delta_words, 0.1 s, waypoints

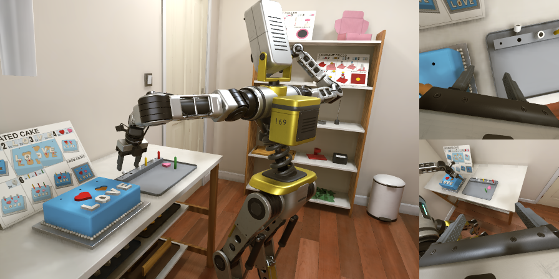R 285 41 1496, -77 62 -15, -15 5 99, 110. L -315 410 1077, -27 94 22, 71 4 70, 65. Base. Camera 527, 1 26 97, 100 -4 0

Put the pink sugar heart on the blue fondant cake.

R right 0 L right 26 down 8 away 71 ccw 1 B500500500
